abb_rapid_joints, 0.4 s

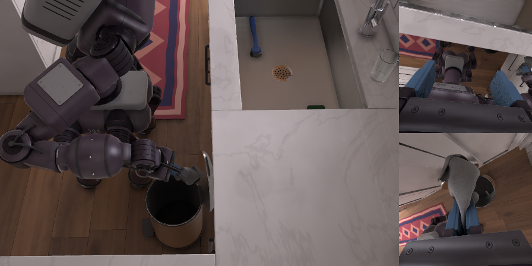R joints -31 46 58 138 83 -64 -160, 379 -512 819, 42 14 -89, -27 -92 -27, 7. L joints 156 47 -68 101 124 -104 95, 553 -41 1189, 0 0 -100, 0 -100 0, 94. Torso joints 70. Camera 473 -1083 1971, -1 52 -85, 100 -1 -1
T_ROB_R: MoveAbsJ [-31.1,46.4,57.6,137.6,83.2,-63.9,-159.9], vmax, fine, tool0;
T_ROB_R: g_MoveTo 7.2;
T_ROB_L: MoveAbsJ [156.3,46.8,-68.2,100.7,124.0,-103.8,95.2], vmax, fine, tool0;
T_ROB_L: g_MoveTo 94.0;
Set_torso [70.1];

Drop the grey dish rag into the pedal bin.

T_ROB_R: MoveAbsJ [-26.0,43.5,39.4,137.0,64.8,-61.9,-150.7], vmax, fine, tool0;
T_ROB_R: g_MoveTo 7.8;
T_ROB_L: MoveAbsJ [156.2,46.8,-68.3,100.7,123.9,-103.7,95.1], vmax, fine, tool0;
